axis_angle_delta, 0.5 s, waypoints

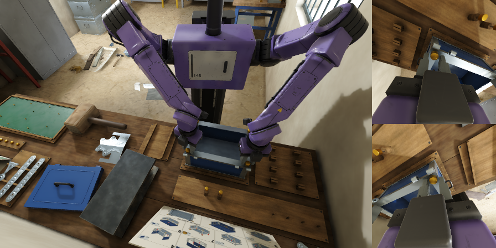R 444 -77 137, 0 0 -100, -47 -88 0, 27. L 484 154 137, 0 0 -100, 5 -100 0, 27. Base. Camera 815 -25 765, -62 -9 -78, -10 99 -4

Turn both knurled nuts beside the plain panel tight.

right position: 0.1 -0.8 0.0; rotation: 0.00 0.00 1.00 46.3; gripper: 0.0
left position: 0.5 -0.6 0.0; rotation: 0.00 0.00 1.00 46.4; gripper: 0.0
base: 0.0 0.0 0.0
